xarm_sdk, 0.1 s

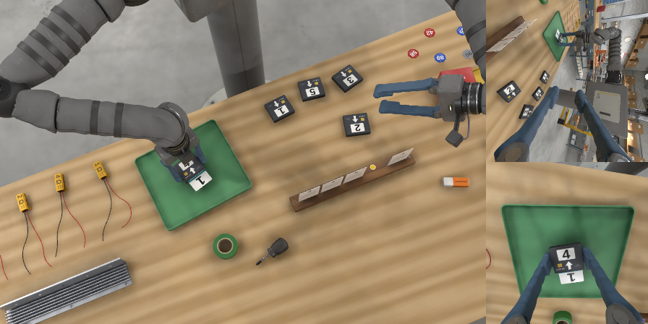R 334 -347 33, 0 0 -100, -10 99 0, 64. L 547 81 267, -69 -61 -40, -40 -14 91, 35. Camera 889 -385 1257, -36 12 -92, 53 84 -10
right.set_servo_cartesian([333.6, -346.8, 32.5, -179.8, 0.0, -174.0])
right.set_gripper_position(438)
left.set_servo_cartesian([547.4, 80.6, 266.6, 113.7, -8.4, -52.4])
left.set_gripper_position(240)

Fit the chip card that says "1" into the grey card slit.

right.set_servo_cartesian([333.6, -346.8, 26.5, -179.8, 0.0, -174.1])
right.set_gripper_position(371)
